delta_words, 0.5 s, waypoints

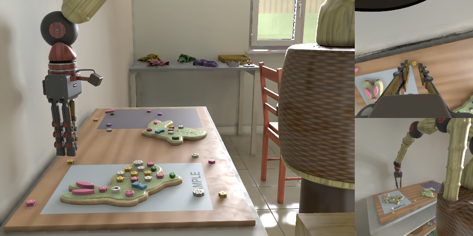R -269 292 861, 0 100 0, 14 0 99, 27. Base. Camera 353, 0 25 97, 100 1 0

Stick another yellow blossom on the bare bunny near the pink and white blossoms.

R down 18 away 1 tipaway 0
